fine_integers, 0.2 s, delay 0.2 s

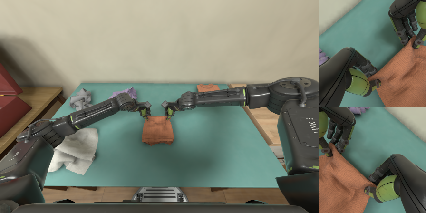R 496 -44 840, -17 18 -97, 94 31 -11, 5, tips 16 32 125, 20 52 126, 3 52 126, -12 47 122, -27 49 109. L 494 76 838, -17 -18 -97, -95 30 11, 3, tips 16 -34 124, 22 -52 126, 4 -51 125, -13 -47 122, -28 -49 109. Base. Head 0 48. Camera 103 0 1369, 67 0 -74, 0 -100 0
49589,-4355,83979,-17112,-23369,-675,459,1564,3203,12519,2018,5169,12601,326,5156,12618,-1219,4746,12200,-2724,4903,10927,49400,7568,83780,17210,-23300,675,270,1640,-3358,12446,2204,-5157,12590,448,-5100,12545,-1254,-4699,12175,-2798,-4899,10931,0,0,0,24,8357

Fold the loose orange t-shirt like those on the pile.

47882,-4558,88707,-17284,-23817,-1679,0,1710,5406,11770,1959,3906,12106,412,4588,12333,-1207,4759,12172,-2710,4925,10925,47668,7702,88576,17366,-23709,1629,0,1695,-5224,11805,2001,-4101,12162,462,-4604,12293,-1253,-4717,12173,-2786,-4971,10930,13,0,0,53,8355
